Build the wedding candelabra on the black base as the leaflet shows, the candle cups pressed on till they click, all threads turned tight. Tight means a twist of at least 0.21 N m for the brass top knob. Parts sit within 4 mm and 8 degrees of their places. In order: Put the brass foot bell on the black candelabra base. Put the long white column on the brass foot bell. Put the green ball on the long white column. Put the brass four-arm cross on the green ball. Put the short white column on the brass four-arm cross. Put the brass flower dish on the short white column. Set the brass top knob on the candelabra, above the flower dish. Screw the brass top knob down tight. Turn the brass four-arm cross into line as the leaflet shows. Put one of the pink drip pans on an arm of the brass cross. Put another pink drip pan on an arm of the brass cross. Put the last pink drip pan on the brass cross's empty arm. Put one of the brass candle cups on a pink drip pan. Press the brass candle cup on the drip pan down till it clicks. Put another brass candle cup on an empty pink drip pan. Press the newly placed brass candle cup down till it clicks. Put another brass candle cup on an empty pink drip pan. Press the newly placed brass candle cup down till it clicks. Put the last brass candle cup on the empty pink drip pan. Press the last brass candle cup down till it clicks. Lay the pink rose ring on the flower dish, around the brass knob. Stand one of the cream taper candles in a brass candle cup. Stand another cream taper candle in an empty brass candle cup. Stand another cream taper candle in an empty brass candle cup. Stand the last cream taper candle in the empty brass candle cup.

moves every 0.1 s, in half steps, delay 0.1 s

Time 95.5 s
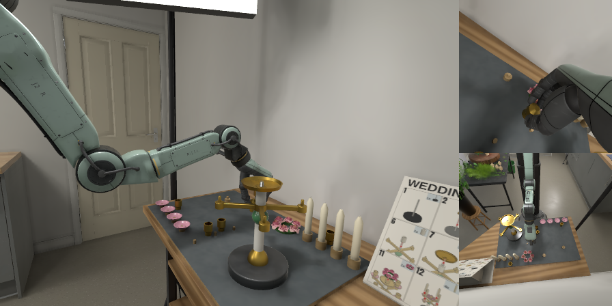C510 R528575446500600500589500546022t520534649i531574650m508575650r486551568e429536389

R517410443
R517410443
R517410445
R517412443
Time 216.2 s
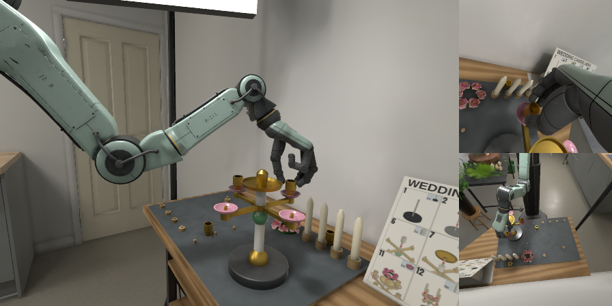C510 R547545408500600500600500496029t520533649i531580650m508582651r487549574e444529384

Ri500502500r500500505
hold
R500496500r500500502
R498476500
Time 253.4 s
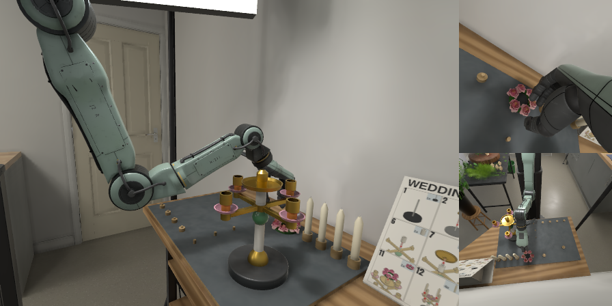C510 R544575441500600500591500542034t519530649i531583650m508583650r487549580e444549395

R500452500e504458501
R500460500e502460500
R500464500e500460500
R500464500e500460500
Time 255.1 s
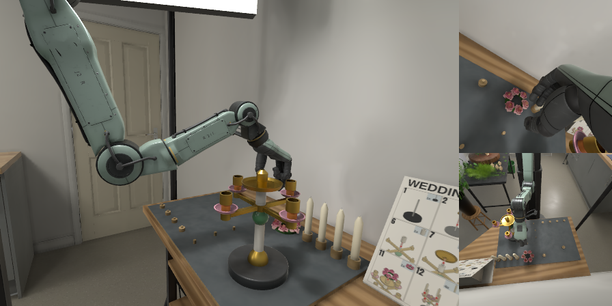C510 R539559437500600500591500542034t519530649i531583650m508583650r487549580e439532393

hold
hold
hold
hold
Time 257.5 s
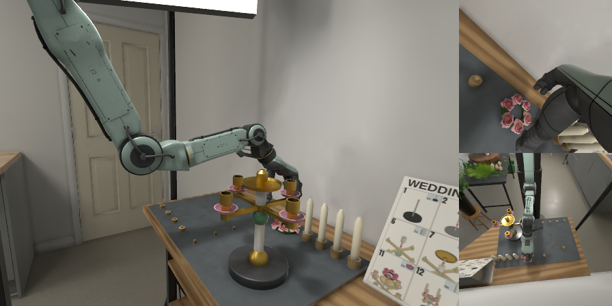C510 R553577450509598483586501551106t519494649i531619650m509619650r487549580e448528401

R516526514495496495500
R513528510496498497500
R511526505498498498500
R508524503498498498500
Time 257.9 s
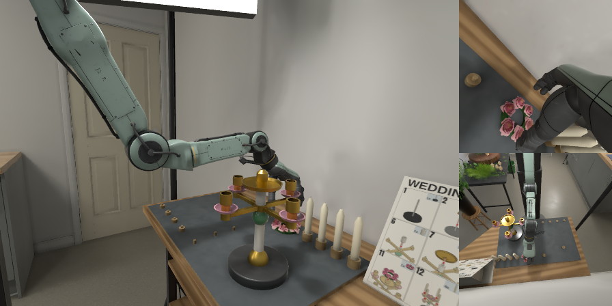C510 R557583453513597479585501553106t519494649i531619650m509619650r487549580e451526404

R504522499
R502516498
R502512498
R502508498
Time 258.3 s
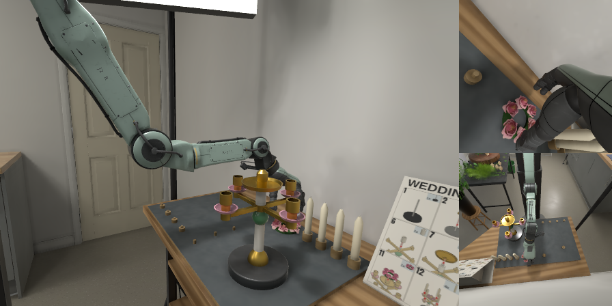C510 R558587454513597478585501553106t519494649i531619650m509619650r487549580e452525405

R502504498
hold
hold
hold
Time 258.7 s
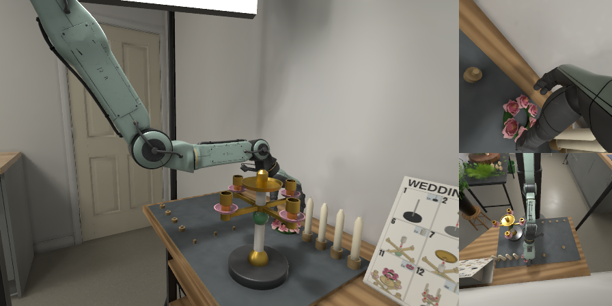C510 R559589453513597478585501553106t519494649i531619650m509619650r487549580e453525405

R499514496500498498500
R499528490
R498536488500498500500
R503532492t500501500m500499500
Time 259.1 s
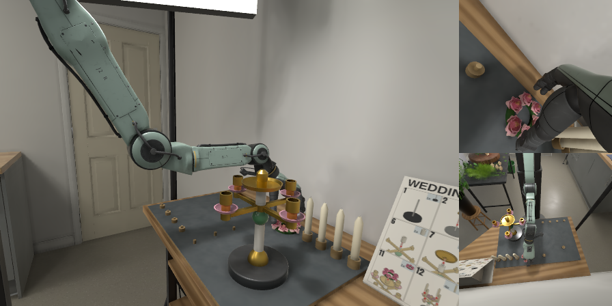C510 R559593452514596478584500554106t519494649i531619650m509619650r487549580e452526404

R501522496t500504500i500496500m500496500
R500508498
R500502500t500504500m500496500
Rt500504500i500497500m500496500
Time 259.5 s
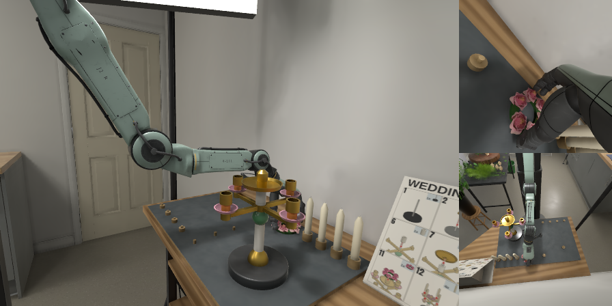C510 R559597451514596478584500555099t519497649i531615650m509615650r487549580e453525404

Ri500497500m500496500
Rt500503500i500497500m500496500
Rt500503500i500497500m500495500
Rt500503500i500497500m500495500
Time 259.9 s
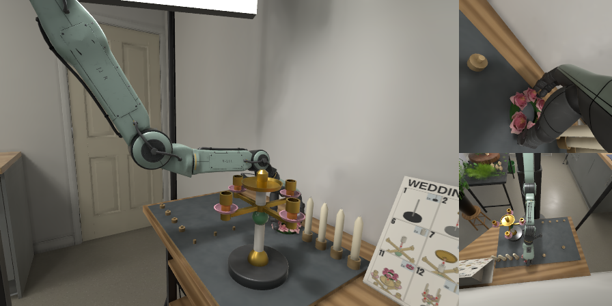C510 R559597451514596478584500555091t519502649i531612650m509611650r487549580e453525404

Rt500503500i500497500m500495500
Rt500498500i500497500m500500499
Ri500497500
Ri500497500m500501500
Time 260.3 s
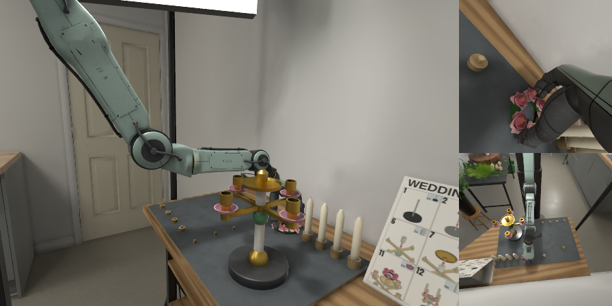C510 R559597451514596478584500555087t519502649i531608650m509608650r487549580e453525404

Rt500499500i500496500
hold
R500496500t500502500i500501500m500498500
R500480500t500506501i500501500m500497500r500500497
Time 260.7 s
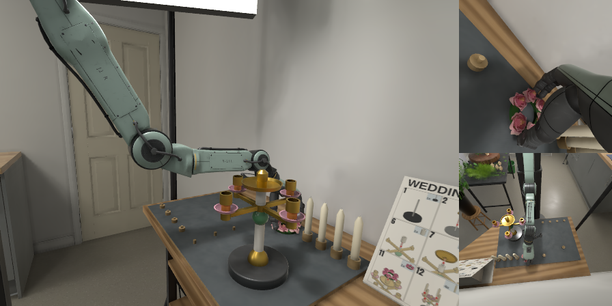C510 R559597451514596478584500555088t519500649i531605650m509608650r487549580e453525404

R498460496r500500496
R492438487t500504500i500498500
R487426477i500497500m500498500r500500497
R484416472r500500497
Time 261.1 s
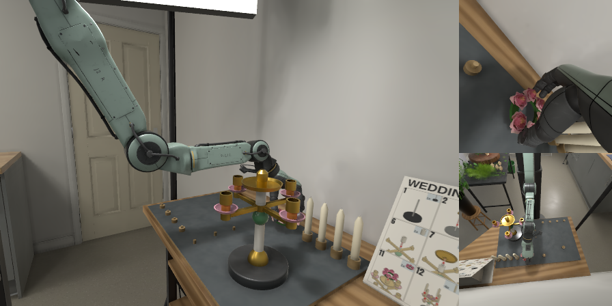C510 R558586449515596478584500555086t519502649i531607650m509607650r487549576e451527403

R482412466i499497500m500497499r500500497
R481408464t500504500i499497500r500501497
R479410462
R477412461
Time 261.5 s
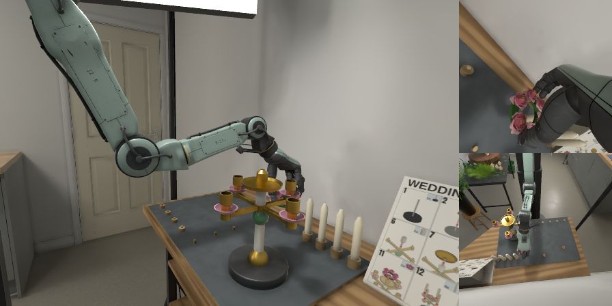C510 R554567442515596479584499555085t519502649i530606650m509606649r487549572e446529399

R473414461500502502500t500505500i500497500m500497500
R471414459
R468414458
R466416458
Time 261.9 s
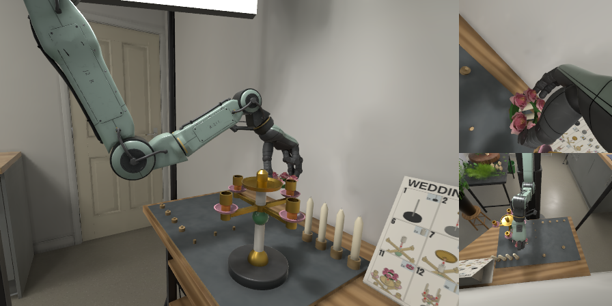C510 R547548433515597479584499554084t519502648i530605650m509606649r487550571e445530396

R464420454
R463428446
R460436439
R458452427
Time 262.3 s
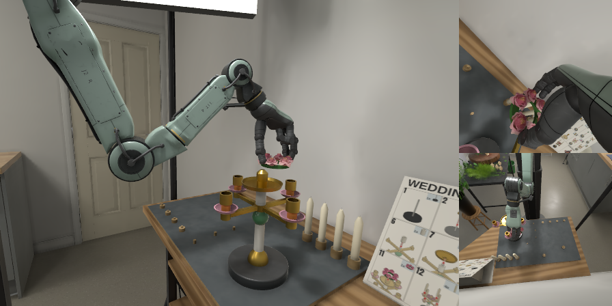C510 R539531422515597479584499554084t519502648i530605650m509606649r487550571e445530394

R459468417
R459484413498502502500
R461496414
R471504429
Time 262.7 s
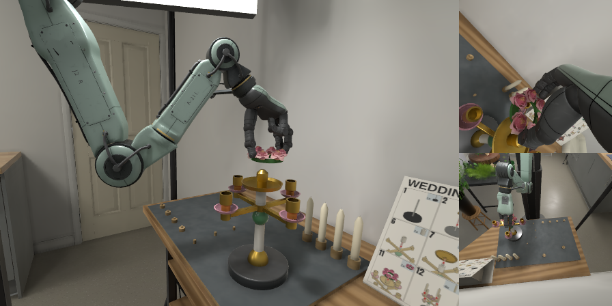C510 R530525405515597479584499554084t519502648i530605650m509606649r487550571e442532388

R482504450
R491502475
hold
R500500500
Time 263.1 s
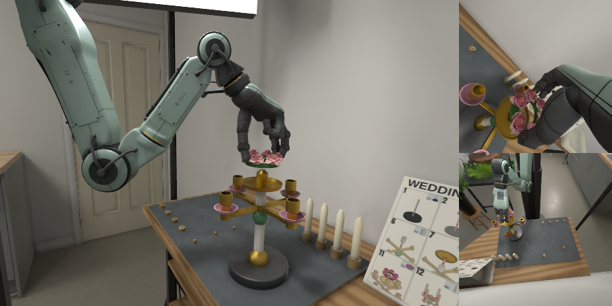C510 R526526396514597479584499554084t519502648i530605650m509606649r487550571e438533384

hold
R500502500
R500512498
R500524498
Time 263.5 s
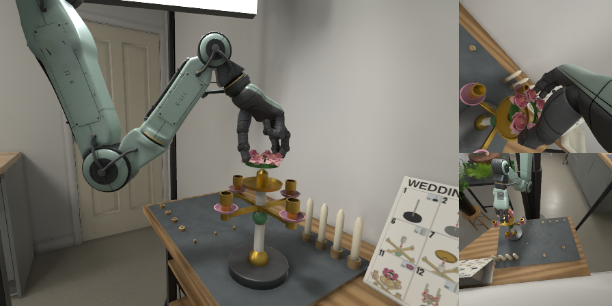C510 R526526396514597478584500554084t519502648i530605650m509606649r487550571e438533384

R498530498
R498532500
R500530500
R500530500
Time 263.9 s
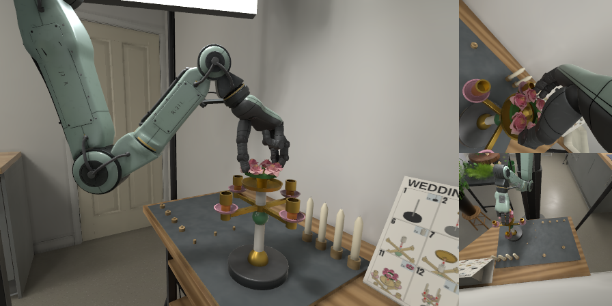C510 R526533395514597478584500553084t519502648i530605650m509606649r487550571e433535383

R500530500
R500526500
R500514500t499505501i501497500m499497500
R500504500
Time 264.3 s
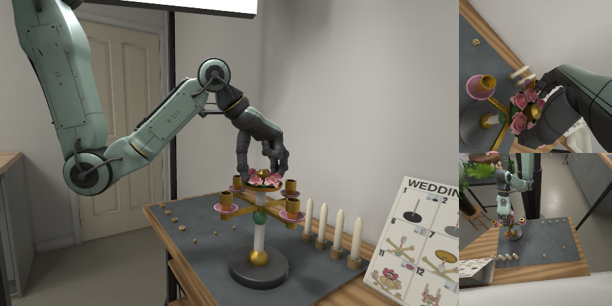C510 R526539395514597478584500554084t519502648i530605650m509606649r487550571e428535383

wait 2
Rt500504500i500499500m500498500
R500498500t500501500m500499500
Rt500499500i500501500m500501500
hold
Rt500499500i500501500m500501500
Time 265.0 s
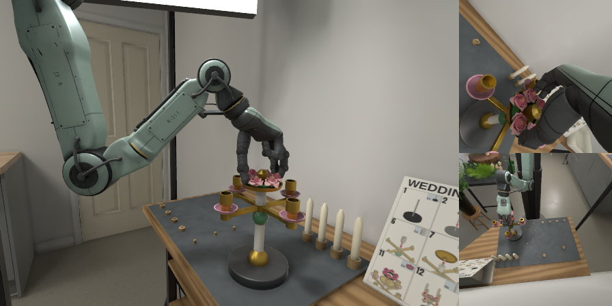C510 R526539395514597478584500554086t518501648i531605650m508606649r487550571e428536383

Rt500499500i500501500m500501500
Rt500497500i500504500m500503500
Rt501493500i500509500m500509500r500499502
Rt501495500r500499505
Rt501499500r500499506
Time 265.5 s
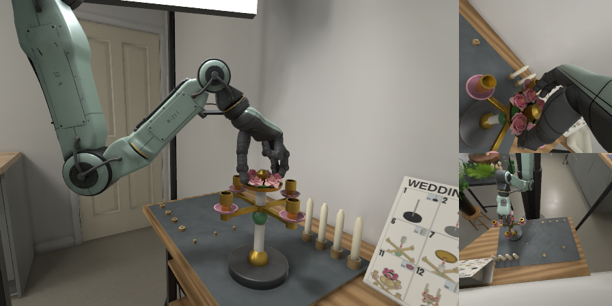C510 R526539395514597478584500554095t518497648i531611650m508610650r487549572e428535383

R500498500r500500505
R502488502t500502500r500500503
R504476503r500500502
R509464505t500501500
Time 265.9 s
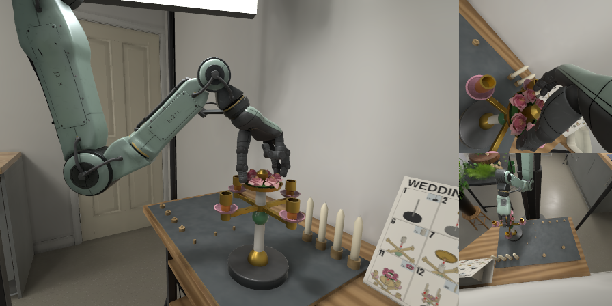C510 R526537395514597478584500554101t519496649i531615650m508616649r487549578e429535383

R515458506t500502500i500498500m500498500r500500501
R531464502502500502500t500506500i500494500m500494500
R548478498504498503500t500508500i500491500m500491500
R562494496506498503500t500510500i500490500m500489500
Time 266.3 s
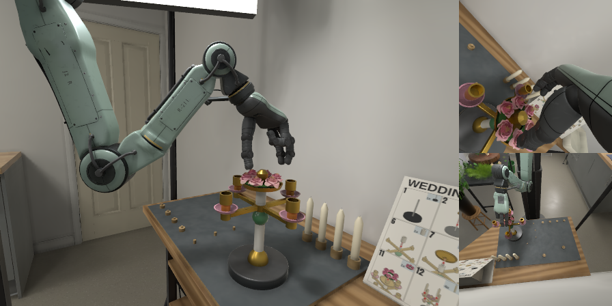C510 R530529396514597479584500554095t519499649i531613650m508613649r487548580e438533384

R568504495506498503500t500511500i500490500m500489500
R566514500506498503500t500511500i500490500m500489500
R563522502506498503500t500511500i500489500m500489500
R561526504504498503500t500510500i500489500m500489500
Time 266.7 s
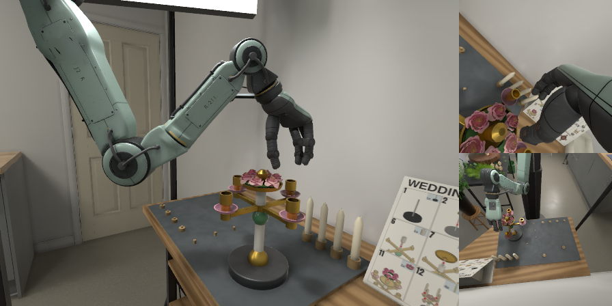C510 R544530396510598484584500555069t519512649i531600650m508600649r487549580e451529383

R561530504504498503500t500510500i500489500m500489500
R561534506506496501500t500509500i500495500m500496500
R559536507506496501500t500508500i500495500m500496500
R557536507506498503500t500503500i500497500m500497500
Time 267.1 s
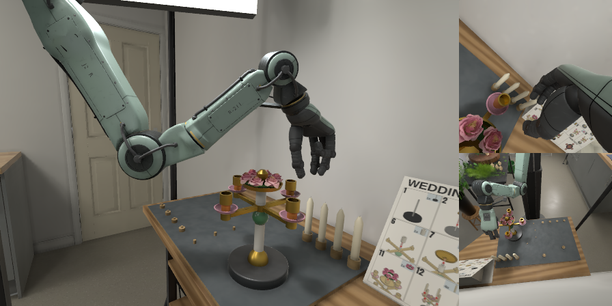C510 R558537397507599488582501557044t519524649i531587650m508587649r487549580e459525382

R556538509506498503500t500499500i500499500m500500501
R556540509506498501500t500503500i500498500m500498500r500500499
R556540509506498501500t500501500i500499500m500499500r499500500
R555540507506498501500t500502500r500500499
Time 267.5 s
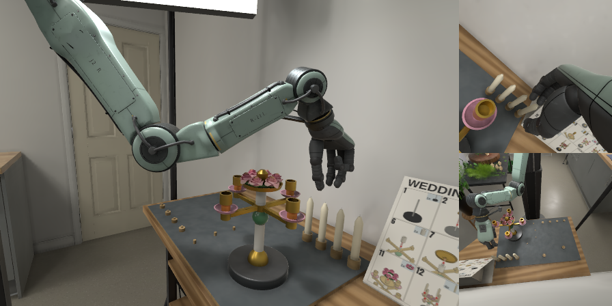C510 R570545399504600492581501558039t519527649i531585650m508586650r487549580e467520382

R555540507506498501500m500499500r500500501
R555540507506498501500
R553542507506498501500
R545546504504498501500
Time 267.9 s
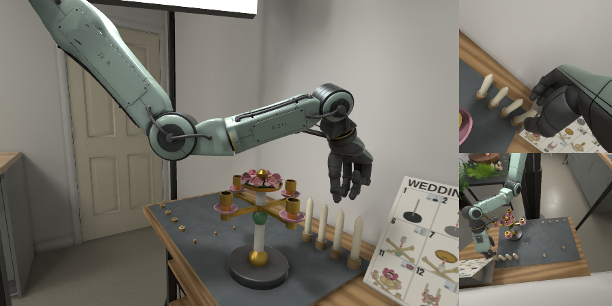C510 R582553401501600497580501560036t519529649i531584650m508584650r487548580e476513381

R532546500504500499500
R518538496
R507526495
R502514498
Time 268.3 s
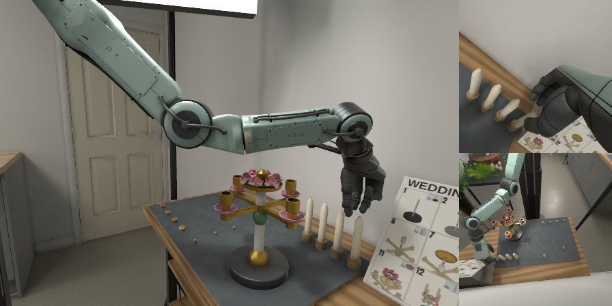C510 R590563401500600500580501560036t519529649i531584650m508584650r486549580e483507381

R500506500500500500500
hold
hold
R500514498
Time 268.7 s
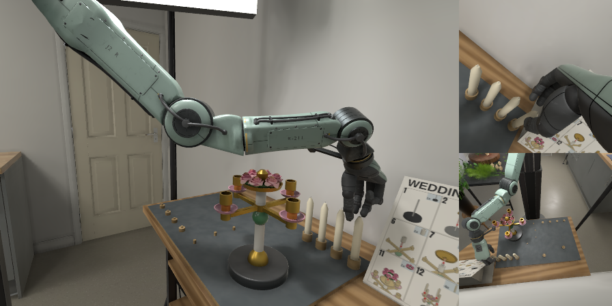C510 R590565401500600500580500560036t519529649i531584650m508584650r486549580e483507380

R501530496500498500500
R505540493
R507544491500500498500
R507540491
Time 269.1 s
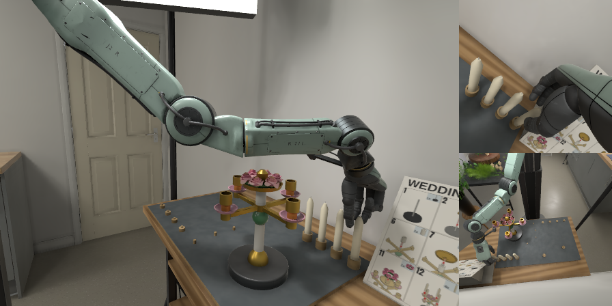C510 R591570400499600500579501561036t519529649i531584650m508584650r486549580e485506380

R503532494t500502500i500498500m500498500
R501518496t500505500i500495500m500495500
R502508498t500505500
R502502500t500505500i500495500m500495500
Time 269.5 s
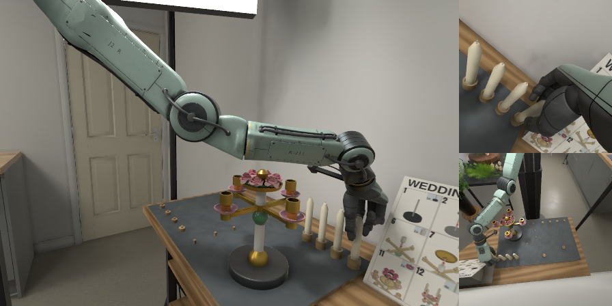C510 R592578398500600500579500561032t519531649i531582650m508582650r486549580e486504379

Rt500504500i500495500m500495500
Rt500504500i500495500m500495500
Rt500504500i500495500m500495500
Rt500504500i500495500m500495500
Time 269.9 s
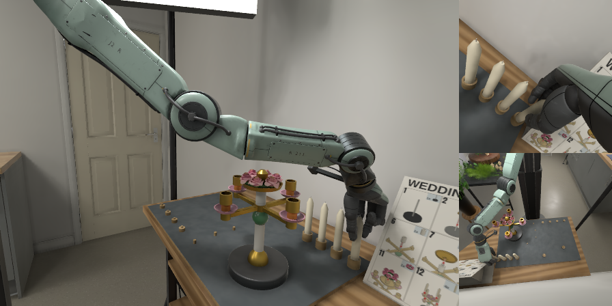C510 R592578398500600500579500561020t520536649i531575650m508575650r486549580e487503379

Rt500505500i500495500m500495500
Rt499500500i500495500m500500499
Ri500494500
Rt500505499i499499499m500497499
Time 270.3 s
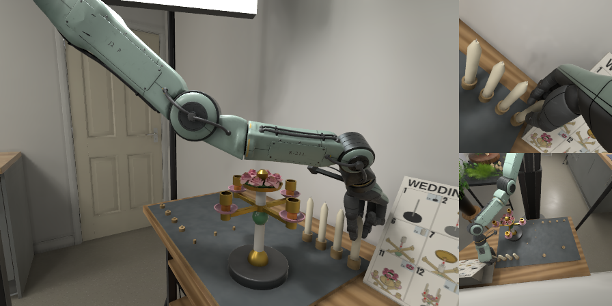C510 R592578398501600500579500561014t520538649i531570650m508572650r486549580e487503379

Rt501510498i499499499m500495499r500500498
Rt502511497i499499499m500495499r500500496
Ri499497499
R500496500m500495498r500500496
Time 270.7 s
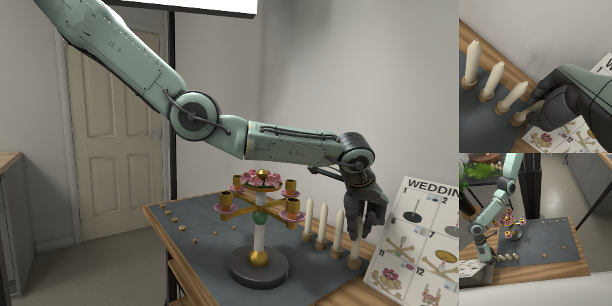C510 R592578398500600500579500561012t520539649i531569650m508572650r486549578e487503379

R500480500t500508498i499496498r500500497
R500460500r500500497
R498448498m499494498r500501497
R492440499t500509498r500501497
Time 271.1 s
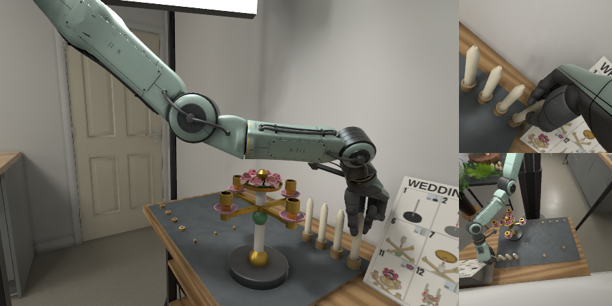C510 R592573398501600500579500561012t520539649i530569650m509572650r487549574e486505379

R482434500500502502500t500510497r500501497
R472430502500504502500t500512497i500495499m500494498r500501497
R462426503500504500500r500501497
R456418504500506500500m500493497r500501498
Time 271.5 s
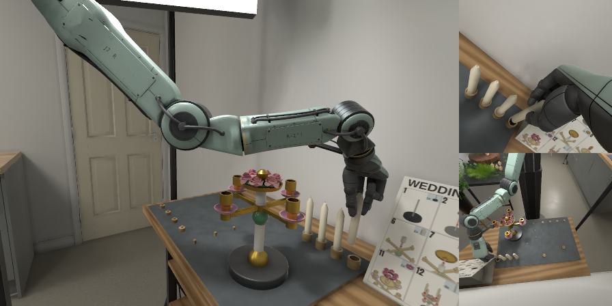C510 R589559398501600500580500559012t520540649i531569650m508571650r486550570e481509379

R450418506500506502500r500501498
R445422511500506502500
R439426514500506502500
R436428516500506502500
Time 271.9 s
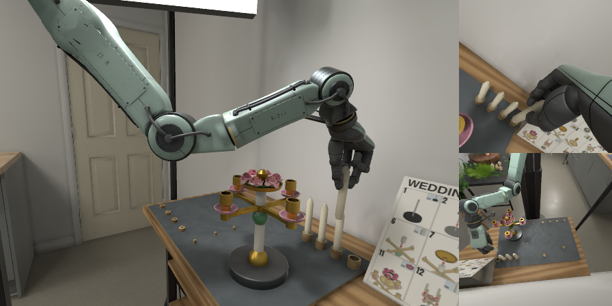C510 R578541400502600500583499556011t520540649i531569650m508572650r486551567e474515381

R432432521501506504500
R430432521501508504500
R428438521500508502500
R426448524498506502500
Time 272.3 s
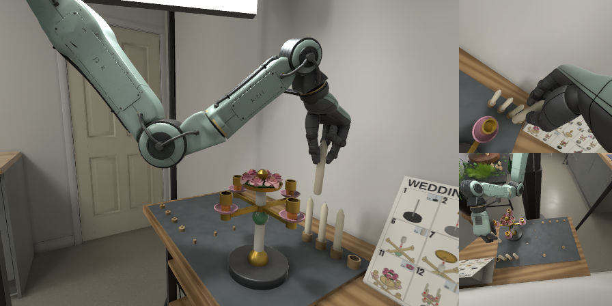C510 R563526403501600500586499551011t520540649i531568650m508571650r486551567e469519383

R434464523499506504500
R448482519501504504500
R469494512500502502500
R491498505
